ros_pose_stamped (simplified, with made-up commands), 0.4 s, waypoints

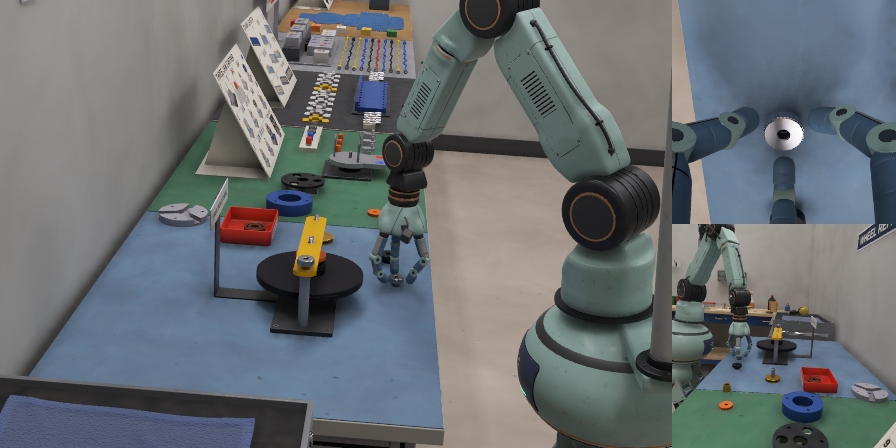R 310 -268 886, 1 0 -100, 92 -40 1, 41, tips 0 -29 147, 25 14 147, -25 14 147. Base. Camera 350 1487 1648, 5 -93 -36, -100 -7 6
pose: {position: {x: 0.3095, y: -0.2675, z: 0.8856}, orientation: {x: 0.836, y: 0.549, z: 0.002, w: 0.002}}
gripper: {position: 0.0413}
thumb: {thumb_x: 0.0000, thumb_y: -0.0291, thumb_z: 0.1467}
index: {index_x: 0.0248, index_y: 0.0140, index_z: 0.1467}
middle: {middle_x: -0.0245, middle_y: 0.0143, middle_z: 0.1465}
base: {forward: 0.0000, left: 0.0000, turn_left: 0.000}

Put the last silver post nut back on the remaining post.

pose: {position: {x: 0.3094, y: -0.2674, z: 0.8785}, orientation: {x: 0.836, y: 0.549, z: 0.002, w: 0.003}}
gripper: {position: 0.0264}
thumb: {thumb_x: 0.0000, thumb_y: -0.0201, thumb_z: 0.1467}
index: {index_x: 0.0180, index_y: 0.0106, index_z: 0.1466}
middle: {middle_x: -0.0177, middle_y: 0.0098, middle_z: 0.1466}
base: {forward: 0.0000, left: -0.0001, turn_left: 0.000}
